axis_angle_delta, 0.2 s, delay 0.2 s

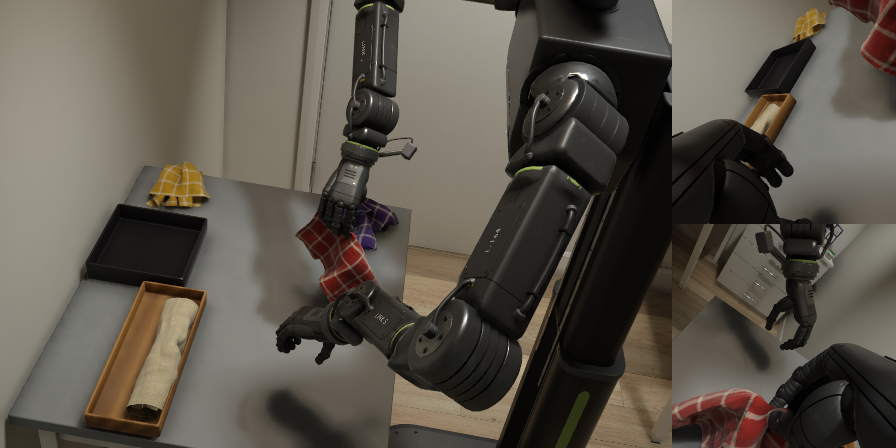R 335 -22 201, 1 3 -100, 22 98 4, 0, tips 13 40 101, 18 50 105, 3 48 104, -11 45 102, -24 47 92. L 358 188 113, 6 -3 -100, -87 49 -6, 36, tips 12 -15 104, 18 -64 105, 3 -64 105, -11 -64 102, -23 -66 92. Base. Camera 286 1093 1111, 5 -78 -63, -98 -15 11

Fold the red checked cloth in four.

right position: 0.8 0.0 -3.0; rotation: -0.17 -0.48 0.86 2.7; thumb: 0.2 1.4 -0.8; index: -0.1 -1.2 -0.5; middle: 0.0 -0.3 -0.1; ring: 0.0 0.1 0.0; little: 0.0 0.0 0.0
left position: 0.0 0.0 0.0; thumb: 0.0 0.0 0.0; index: 0.0 0.0 0.0; middle: 0.0 0.0 0.0; ring: 0.0 0.0 0.0; little: 0.0 0.0 0.0
